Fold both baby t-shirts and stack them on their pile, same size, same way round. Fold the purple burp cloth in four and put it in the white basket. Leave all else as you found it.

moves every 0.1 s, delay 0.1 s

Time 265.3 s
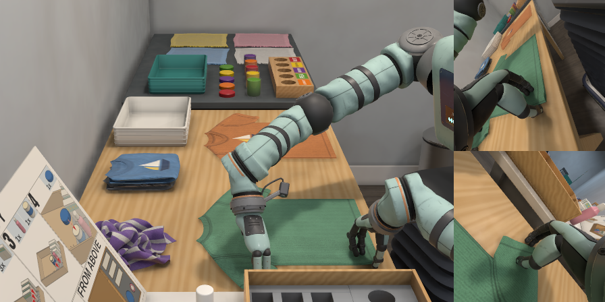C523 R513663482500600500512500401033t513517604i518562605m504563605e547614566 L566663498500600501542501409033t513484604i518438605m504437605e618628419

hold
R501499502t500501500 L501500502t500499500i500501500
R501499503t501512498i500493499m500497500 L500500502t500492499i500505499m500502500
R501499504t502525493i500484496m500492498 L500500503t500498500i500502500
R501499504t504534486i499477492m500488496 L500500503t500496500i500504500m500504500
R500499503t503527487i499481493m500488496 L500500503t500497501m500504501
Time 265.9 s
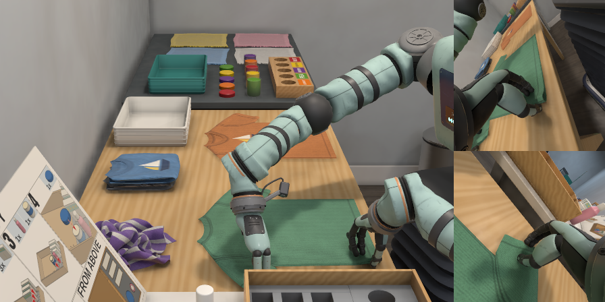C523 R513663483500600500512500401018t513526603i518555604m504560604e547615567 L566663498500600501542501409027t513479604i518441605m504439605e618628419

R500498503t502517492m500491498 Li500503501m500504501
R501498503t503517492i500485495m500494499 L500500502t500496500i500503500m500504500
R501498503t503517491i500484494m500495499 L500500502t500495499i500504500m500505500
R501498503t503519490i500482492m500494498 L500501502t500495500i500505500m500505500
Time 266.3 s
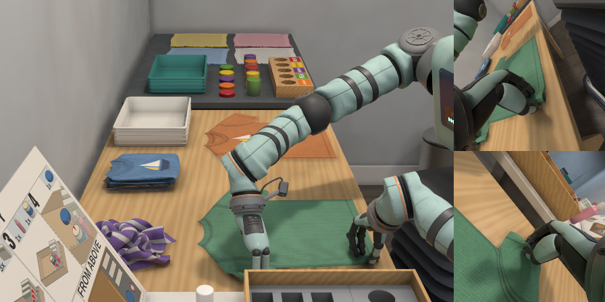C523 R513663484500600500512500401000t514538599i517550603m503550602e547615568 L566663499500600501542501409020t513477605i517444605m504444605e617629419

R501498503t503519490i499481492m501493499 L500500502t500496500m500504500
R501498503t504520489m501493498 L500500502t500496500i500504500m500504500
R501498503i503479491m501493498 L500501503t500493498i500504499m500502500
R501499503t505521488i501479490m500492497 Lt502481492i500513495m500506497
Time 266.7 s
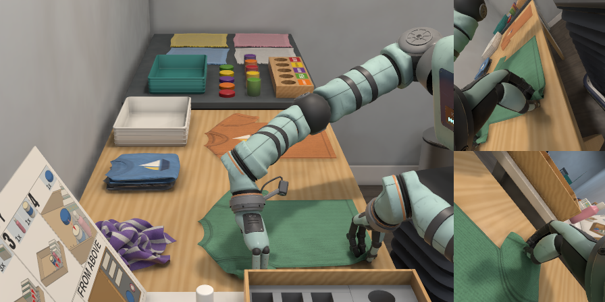C523 R513663484500600500512500401000t512539600i515550604m504548603e546615569 L565663500500600501542501409010t513472605i517449605m504449605e616629420

R501499503t504522488 L500500502t504470485i499520491m500510496
Ri500478490 Lt504472484i499519491m500510496
Rm501492497
R501498502t503522487m501492496 Lt504472483i498520490m501509495
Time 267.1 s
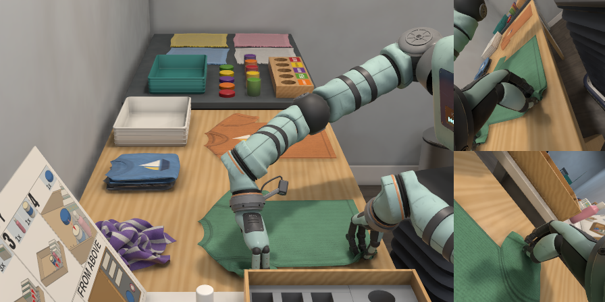C523 R513663485500600500512500401000t514540600i519549605m503547603e546615570 L565663500500600501542500409000t513465603i518453604m503453604e615629420

Ri497477489m501491496 Lt504471483m501510495
hold
Rt504523486
Rt503524486m500491495 Li498521489
Ri497477488
R501498502
R501493503499501500500 L500498502499501500500
R501488505498501500500t504524485m500490495 L500495502498502500500m502510495
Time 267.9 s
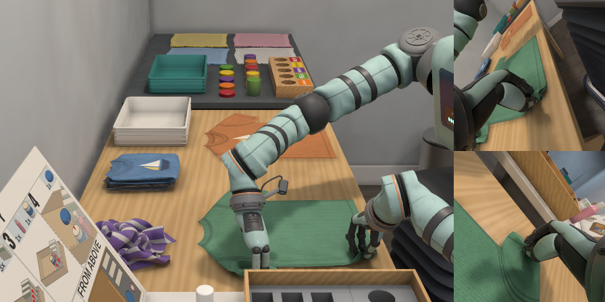C523 R513663485500600500512500401000t513540601i518549605m504546604e546615570 L565663500500600500542500409000t513465603i518453604m502453604e615629420

R501485506497501500500 L501493502497502499500
R501485506497502500500i498476488 L501493503497502499500
R501485506 L501493503498503499500
R501485506498501499500 L501493503498503499500
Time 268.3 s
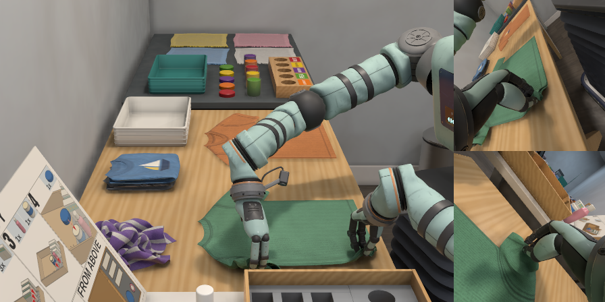C523 R513658487500600497509497400000t513540601i518549605m502545604e544615575 L565661501501600497539497408000t514465603i518453605m505453604e612627421

R501486509497502499500t504525485 L500494504497502499500
R501487513496502500500 L500494505495503498500
R501487514496502500500 L501494506495503498500
R501488514496502499500i498475487 L501494507495503498500
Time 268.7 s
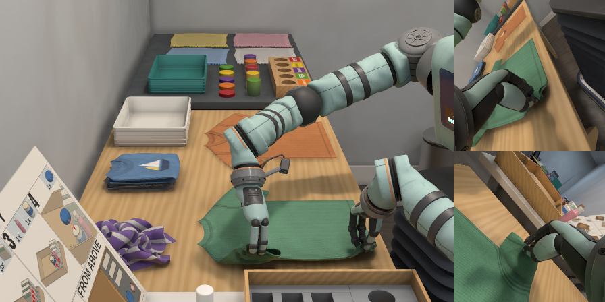C523 R513652490500600492507492401000t513540601i518549606m502545604e542615581 L565659502503600492535492407000t514465603i518453605m505453604e607624422

R501487514496502499500 L501494506495503498500
R501488514496502500500m502490495 L500494506495503498500
R501491516496502500500 L500495507494503499500
R501493518496502500500 L501496507494503499500
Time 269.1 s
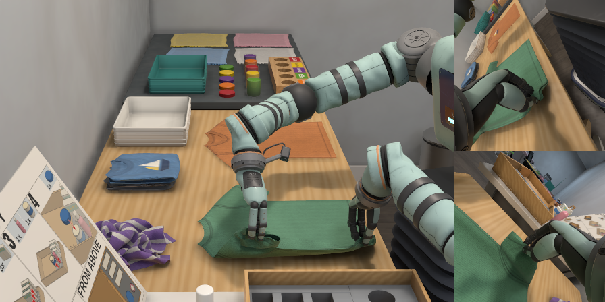C523 R513647496500599486503486401000t513540601i518548606m503545604e542616590 L565657504505599484530484406000t514465603i518453604m505453604e600621424

R501495519496502500500 L501497507494503498500
R501495519497501499500 L501498508494503498500
R501495519497501499500 L500497508494503498500
R501496517496501500500 L501497507495503499500
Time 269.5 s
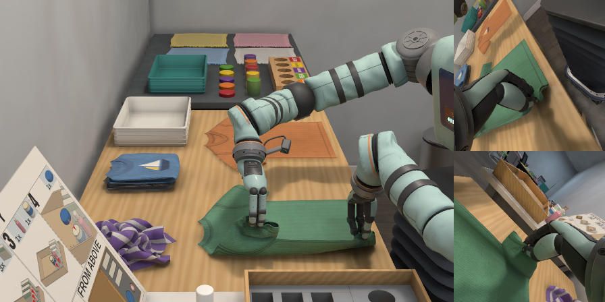C523 R513645504500598481501481402000t513540601i519548606m504546604e542618600 L565656507507597475525474407000t514465603i518453604m505453604e592618429

R501497511 L501498504497502499500
hold
L501498500500500500500
hold
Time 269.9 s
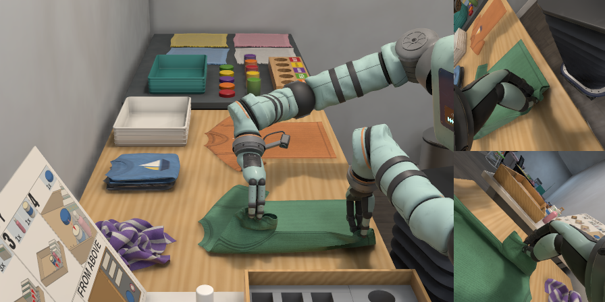C523 R513645509500597477500477403000t513540601i519548606m504546604e543619605 L565656509507595470522469408000t514465603i518453604m505453604e588616432

hold
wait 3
L501499500
hold
hold
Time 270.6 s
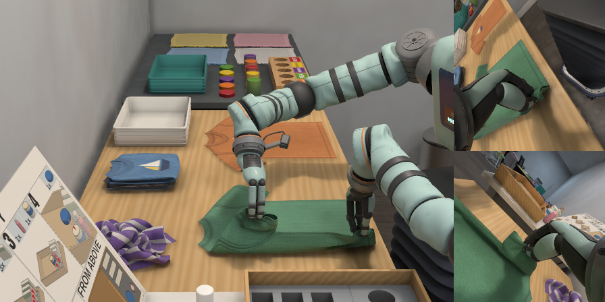C523 R513645508500597478500478403000t513540601i519548606m504546604e543619605 L565656508507595470522469407000t514465603i518453604m505453604e588616432

R501500506499500500500 L501499503497501499500e495501507
R501502512497500500500 L501500506494501499500
R501503516497500500500 L501500508492501499500
R501502516497500500500 L500500508492502498500
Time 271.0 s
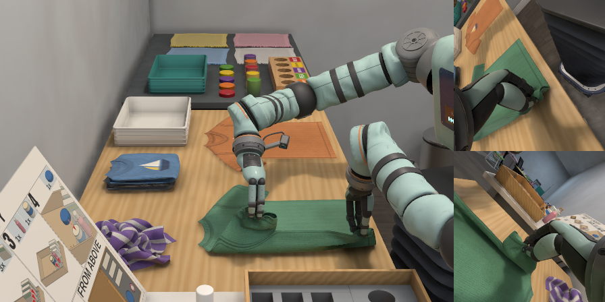C523 R513646511500597475500475403000t513540601i519548606m504546604e545620607 L565656510508593465521464409000t514465603i518453604m505453604e586615434

R501502515497500500500 L500499507493502498500
R501503515497500500500 L501499506493501499500
R501504513497500500500 L502500505493501499500
R502506511497500500500 L501502505494502499500
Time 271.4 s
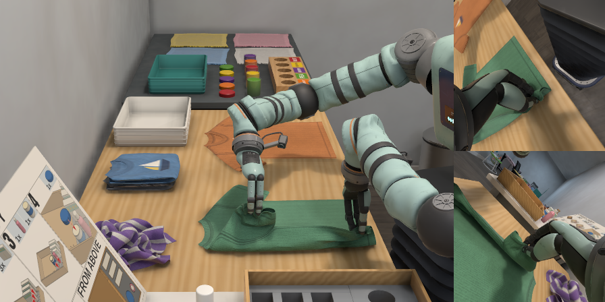C523 R513647518500596471500471404000t513540601i519548606m504546604e547623614 L565656512509588454518453414000t514465603i518453604m505453604e579611441

R501508510498500500500 L501502505494502499500
R501508510498500500500 L501502505494501499500
R501508510498500500500 L501502504494501499500
R501508510498500500500 L501502505494502499500
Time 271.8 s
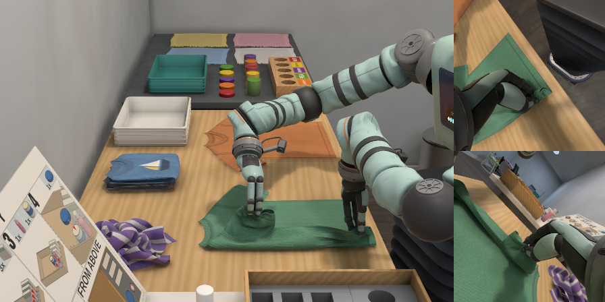C523 R513651522500594467500467406000t513540601i519548606m504546604e551627618 L565658514510583446515445418000t514465603i518453604m505453604e575609446

R501510509498500500500 L501503504494501499500
R501512508498500500500 L501503504494500499500
R501513508498500500500 L501503503494500499500
R501512507498500500500 L501503503494500499500
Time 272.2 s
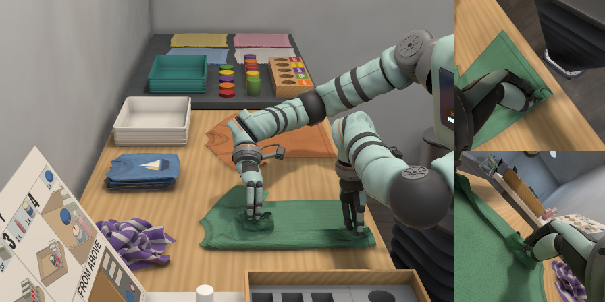C523 R513657526500593464499464407000t513540601i519548606m504546604e554630621 L565659516511578438513437424000t514465603i518454604m505453604e572607452

R502507504 L501501502496500500500
Lm499510495
R501499499 L501499499
hold
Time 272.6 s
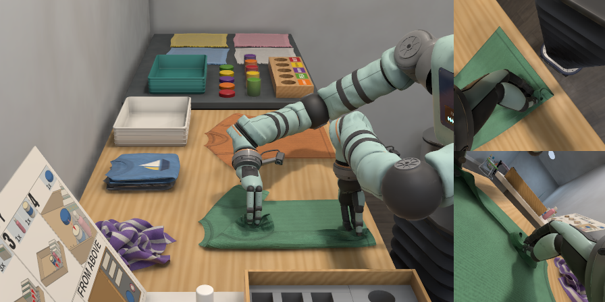C523 R513660528500593463499463407000t513540601i519548606m504546604e557633622 L565660517511574434513433427000t514465603i518454604m504454604e570605456

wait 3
R501498499 L502499499
L502499499500500499500
hold
hold
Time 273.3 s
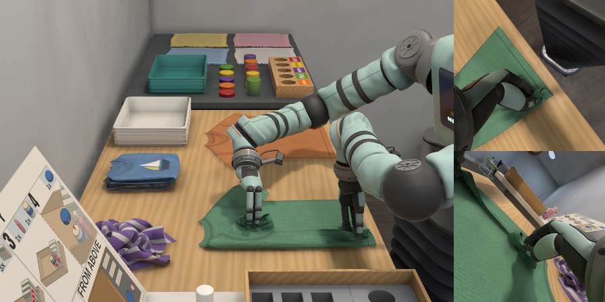C523 R513660528500593463499463407000t513540601i519548606m504546604e556633622 L565661516511574434512433427000t514465603i518454604m503454604e570605456

hold
R502499505 L501498498
R502500509 L501498497
R501500507
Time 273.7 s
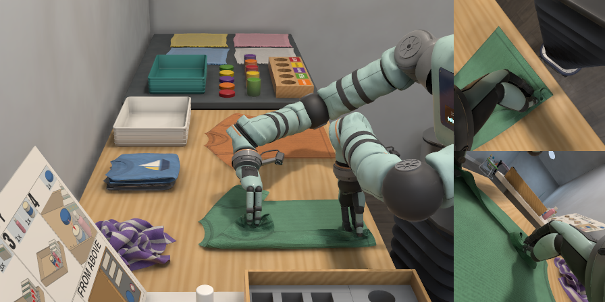C523 R513660529500593463499463407000t513540601i519548606m504546605e557633623 L565660516511574434512433427000t514465603i518454604m503454604e570605456

L501499499
R501498500
hold
R501498499
R501498497t502517491i498482492m500493497 L502497498t502478489i499515493m501506497
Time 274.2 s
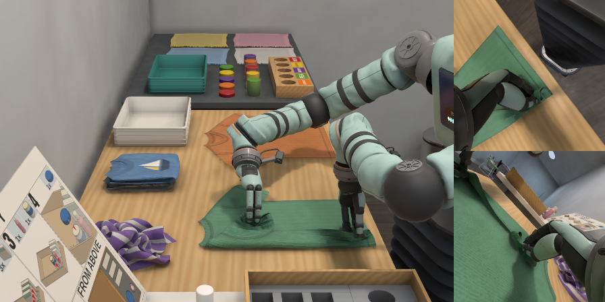C523 R513660530500593463499463407000t513540601i519548606m504546605e557633624 L565660516511574434512433427000t514465603i518454604m503454604e570605455

R501497496t500502499i499492497m500499499 L502496497t500493497i499505498m500500499
R501496496t499486503i499505500m500509501 L501496496t499510501i499492501m500491501
R501496495t500489503i500501499m500504500 L502496496t498507502i498496501m499496501
R502497495t500483503i500507500m500509501 L502496497t499513502i498490501m500491501
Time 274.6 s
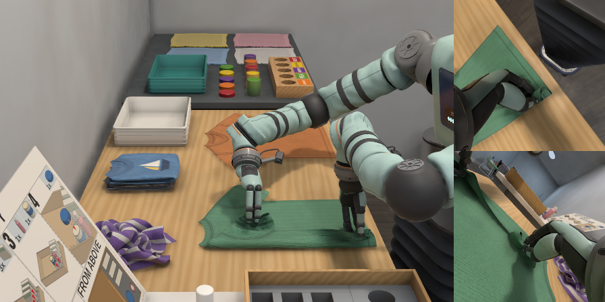C523 R513660529500593463499463407000t513537602i518548605m503548605e557633623 L565660514511574434512433427002t513466603i519453605m504451604e570605454

R502497497t500493501i500503500m500502500 L501496498t500505501i499496500m500498500
R501496498t500492500i500507500m500506500 L501495499t500508500i500493500m500493500
R501495499t500493500i500507500m500507500 L501494500t500506500i500494500m500494500
R501492504 L501492503
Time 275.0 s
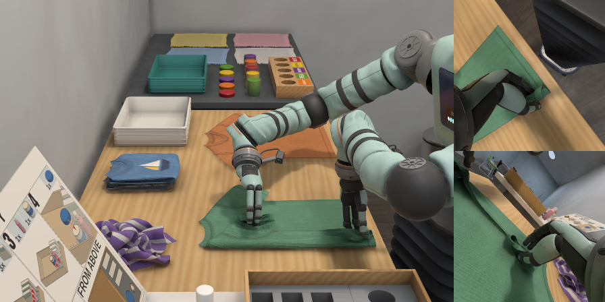C523 R513659528500593463500463407018t513524605i518554605m503554605e556632622 L565658514511574434512433427019t513477605i517445605m503445605e570603453

R501489511t500497500i500504500 L500490507i500497500e497498506
R502486515m500501500 L499487510
R501484516t500499500i500501500m500501500 L500486512501500500500t500502500m500499500
R499485512503500500500t500498500i500502500m500502500 L500486509506500502500t500503500i500498500m500498500
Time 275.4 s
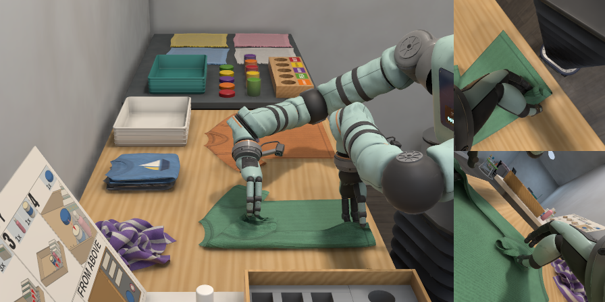C523 R513655532500593463499463407029t513518605i518560605m503561605e556630626 L565654516511574434512433427030t512481605i517439605m503439605e569601456

R498488508507500500500 L501488505510500502500t500502500
R497489504509500500500t500498500 L502490503512500502500
R497488504510500500500 L502490503513500502500
R497489505510500500500 L503489503513500502500
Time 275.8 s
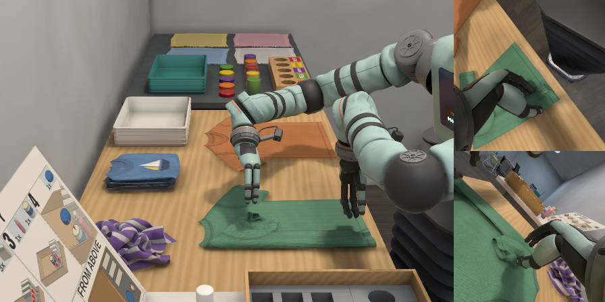C523 R512650536500596471499471404033t512517605i518562605m503563606e554624628 L565650520509582444514443419033t512484605i517438605m503438605e570602453

R497489505509500500500 L503490504512500502500
R498493503 L502494502507500502500
L501497500
hold
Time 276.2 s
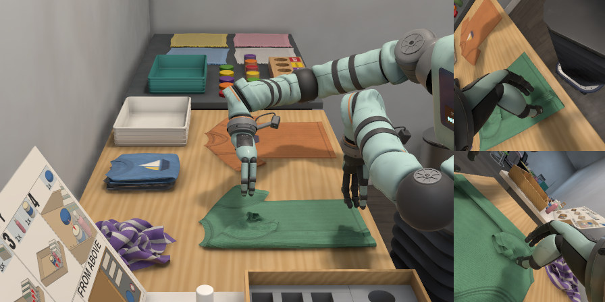C523 R510646539500598482499482402034t512516605i518562605m503563606e550617628 L565647522507591458515458411034t512484605i517437605m503437605e573605448

hold
R502502491504500500500t500504500i500498500m500497500 L502502495505501500500t500498500i500502500m500502500
R503506482507500500500t500509500i500492500m500491500 L503505491509502501500e518525482
R503507478508500501500t500513500i500488500m500487500 L503506488510502502500
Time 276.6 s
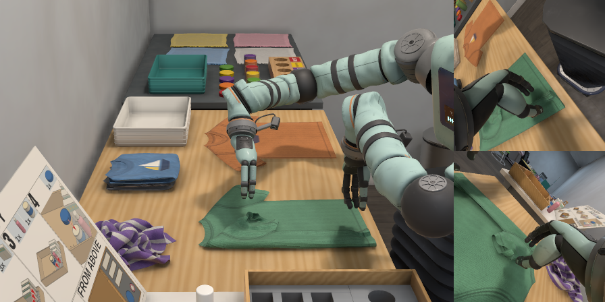C523 R510648537500599486499486401031t512518605i518561605m503561606e549617626 L565647521506593463514462409032t512483605i517438605m503438605e575607446

R502507479508500501500t500511500i500488500m500489500 L502506488510502502500
R502507480507500501500t501508498i500495499m500497499 L502505490510502501500
R503508482507500500500t500501500i500498500m500497500 L503505491510502501500
R502509488506500500500t500504499i500497499m500497499 L503505491510502501500
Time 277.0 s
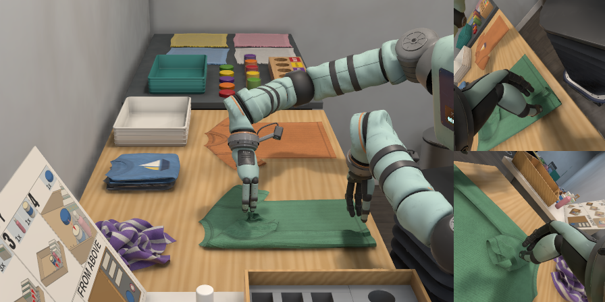C523 R511652528500600498499498400007t513530604i518550605m503550605e545615617 L566651517503597477512477403030t512482605i517439605m503439605e584617437

R501510495504500500500t501514495i499489497m500493498 L502505491509502501500
R501510499503500501500t500501500i500499500m500499500 L502505492508502501500
R502510500503500501500t501509497i499494498m500497499 L502505492508501501500
R501510500t500494502i500503501m500503501 L502504494507501501500
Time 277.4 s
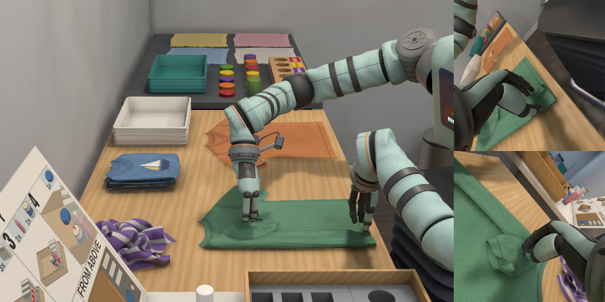C523 R511657526500600504499504400000t513535603i518546604m503546605e543616611 L566653513502600491509491401030t512482605i517439605m503439605e594625431

R501509500m500502501 L502502495505501501500
R501508501 L501501496504501501500
R501508502 L502502497503501501500
L501501498502500501500
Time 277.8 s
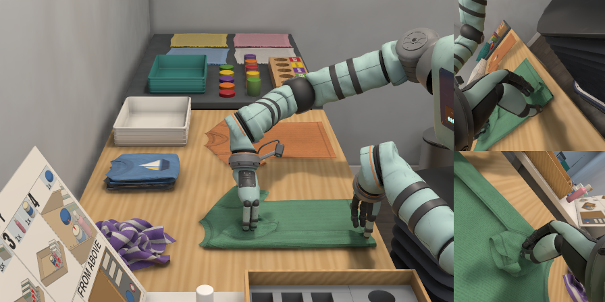C523 R511661526500600505499505400004t513531604i517548605m503548605e544618611 L567655511500600499508499400030t512482605i517439605m503439605e601629428

R501500501
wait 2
L501498501
hold
Rt500497501i501504501m500504500
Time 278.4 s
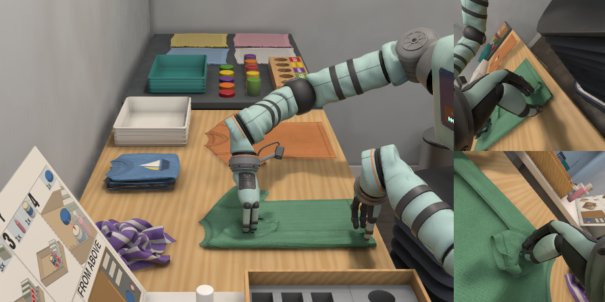C523 R511662526500600505499505400004t513531604i517548605m503548605e544619611 L567655511500600500508500400030t512482605i517439605m503439605e603630428

R501499502i501505501
R501499504t500494500i501508500m501507499
R501499504i500507500m501507500
R501499503t500494499i500507500m501507500
R501499503t500493500i500507501m500506501 L501499500
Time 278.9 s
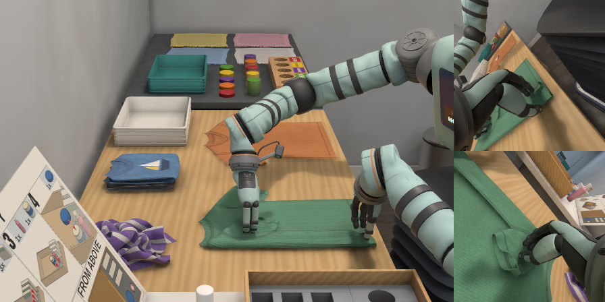C523 R511662527500600505499505400014t513526604i518553605m504554604e545619612 L567655511500600500508500400030t512482605i517439605m503439605e603629428

R501499503t500493500i500509500m500508500
R501499503t500496500i500508500
R501499503t500496500i500510499m500508500
R501499504i500508500
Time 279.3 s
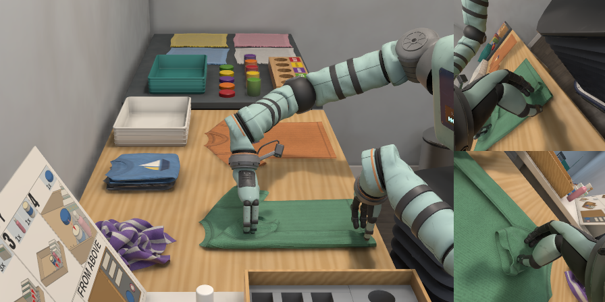C523 R511662528500600505499505400028t513520604i518561605m504561604e545618613 L567655511500600500508500400030t512482605i517439605m503439605e603630428

R501499504t500495501i499509500m499507501
R501499503t500496500
R501499503t500494500i499507500m499506500
R501499503
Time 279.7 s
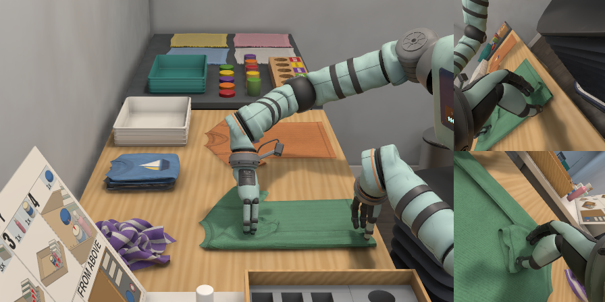C523 R511662530500600505499505400040t512516605i517569605m504568605e545618614 L567655511500600500508500400030t512482605i517439605m503439605e603630428

R500499503t500494500i500506500m500506500
R500499503i501504500
R501499503t500495500i501505500m500506500
R501499503i501503500
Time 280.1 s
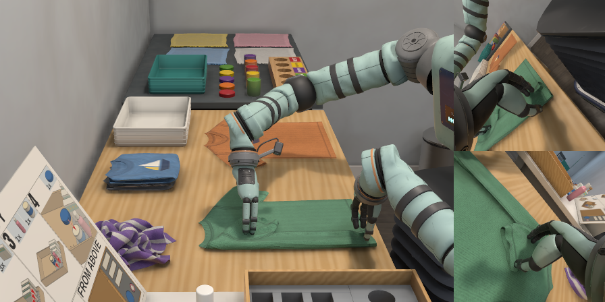C523 R511662531500600505499505400051t512510604i517575605m503573605e546618615 L567655511500600500508500400030t512482605i517439605m503439605e603630428

R501499503t500495500i500504500m500506500
R501499503m500505501
R501499503t500494500i500505500m500506501
R501499504
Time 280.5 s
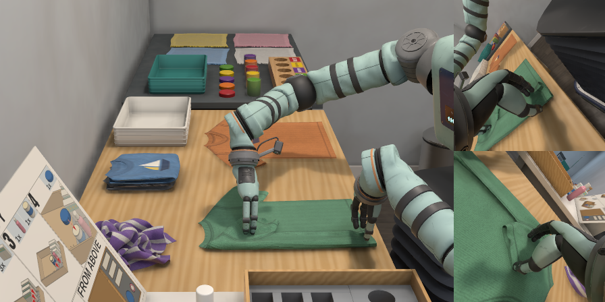C523 R511662532500600505499505400061t512505604i518579605m503579605e546618616 L567655511500600500508500400030t512482605i517439605m503439605e603630428

R501496503t501499500i501499500m500501500
R501491501t501508500i500494501m500498500
R497486494t501520499i500486501m500492500
R491484484498500500500t502531495i499479500m500488499
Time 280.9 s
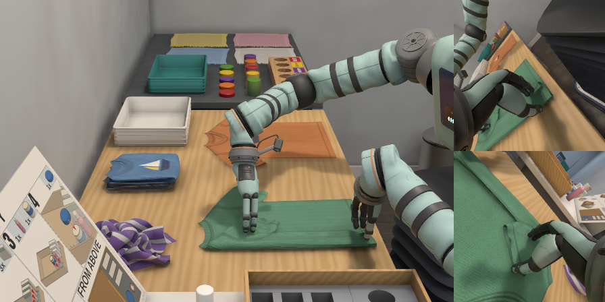C523 R511660533500600505499505400064t513504604i518579605m503581605e546617617 L567655511500600500508500400030t512482605i517439605m503439605e603630428

R487485477497500500500t503535490i499474496m500484498
R485485475497500500500t499495501i500503499m500499500
R489488481497500500500t498487504i501506501m500498501
R496493492i501504501m500496501
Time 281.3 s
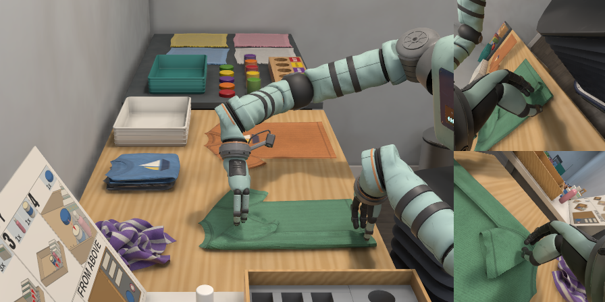C523 R505654524500600502499502400015t515534600i517557604m503567604e542615608 L567655511500600500508500400030t512482605i517439605m503439605e603629428

Rm500495500
R501498501m500495500
Rt500501500i500499500
R499500496501500500500i500498500m500495500 L501500500501500500500t500499500i500501500m500501500
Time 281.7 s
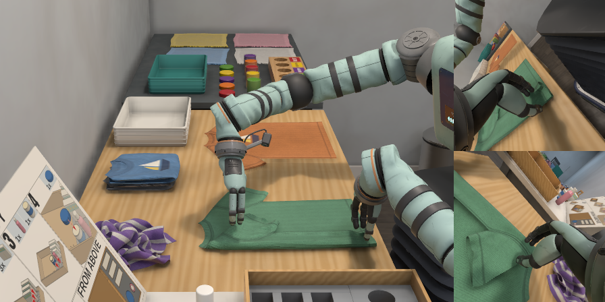C523 R504653522500600500499500400032t512518605i518561605m503565605e542614606 L567655511500600500508500400030t512482605i517439605m503439605e603630428

R495503487503500500500t500504499i500499500m500499500 L500502501503500500500
R492505481504500501500t501510498i500494499m500498499 L500504501504500500500
R492505480505500501500t500499500i500499500m500498500 L500504500505500500500
R492505480505500500500t500497500 L500504501505500501500
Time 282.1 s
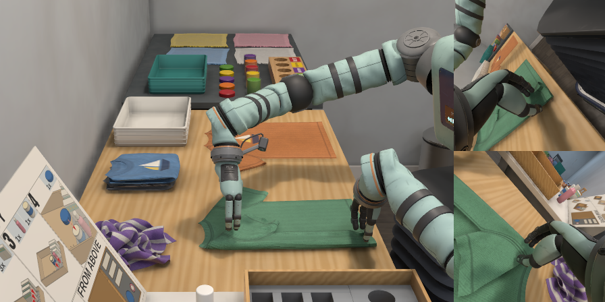C523 R502655518500600504500504400026t513522604i518559605m503562605e541613599 L567657511500600504508504400028t513481605i517440605m503440605e605631428

R491505481504500500500 L501504502504500501500e509512504
R493505486503500501500 L501504502503500500500
R498505494 L501504501
R501506499 L501504501
